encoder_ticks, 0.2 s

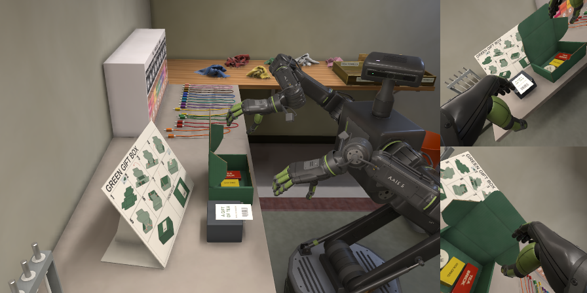R joints 123 22 -98 111 55 -96 86, 520 -69 237, 45 -25 -86, 88 -4 47, 68, tips 15 6 124, 21 89 126, 4 89 125, -12 89 122, -27 91 109. L joints 129 80 -101 118 100 -64 22, 431 282 197, 12 -19 -98, -92 35 -18, 75, tips 15 -2 125, 21 -92 126, 4 -93 125, -13 -94 122, -28 -95 107. Torso joints 236. Base. Camera 779 1073 804, -14 -86 -49, -99 15 2
3453,2302,930,3307,2678,959,3024,68,15,6,124,21,89,126,4,89,125,-12,89,122,-27,91,109,3520,2963,894,3391,3182,1318,2301,75,15,-2,125,21,-92,126,4,-93,125,-13,-94,122,-28,-95,107,236,0,0,2048

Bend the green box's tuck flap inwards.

3465,2327,933,3305,2597,1006,3027,68,15,5,124,21,89,126,4,88,125,-12,89,122,-27,91,109,3472,2909,900,3325,3248,1410,2184,79,15,1,125,21,-94,125,4,-93,125,-13,-94,122,-27,-96,107,236,0,0,2048
